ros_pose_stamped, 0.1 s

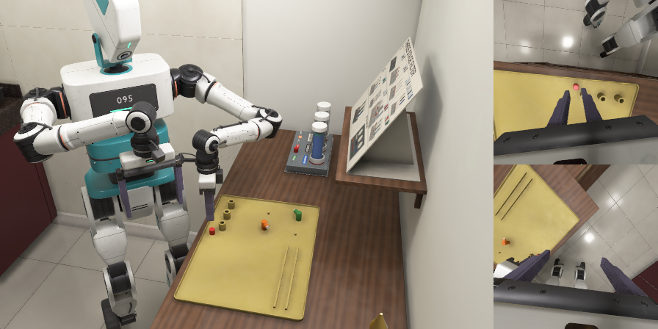R 508 -15 252, 0 0 -100, 0 -100 0, 128. L 402 172 88, -1 0 -100, -93 38 0, 28. Base. Camera 1507 -177 985, -78 34 -53, 40 91 -1
right_pose: {position: {x: 0.5080, y: -0.0153, z: 0.2521}, orientation: {x: 1.000, y: 0.000, z: 0.000, w: 0.000}}
right_gripper: {position: 0.1280}
left_pose: {position: {x: 0.4022, y: 0.1718, z: 0.0884}, orientation: {x: 0.557, y: -0.830, z: -0.001, w: 0.002}}
left_gripper: {position: 0.0285}
base: {forward: 0.0000, left: 0.0000, turn_left: 0.000}

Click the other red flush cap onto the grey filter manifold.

right_pose: {position: {x: 0.5080, y: -0.0153, z: 0.2522}, orientation: {x: 1.000, y: 0.000, z: 0.000, w: 0.000}}
left_pose: {position: {x: 0.4021, y: 0.1728, z: 0.0724}, orientation: {x: 0.557, y: -0.830, z: 0.001, w: -0.001}}
base: {forward: 0.0000, left: 0.0001, turn_left: 0.000}
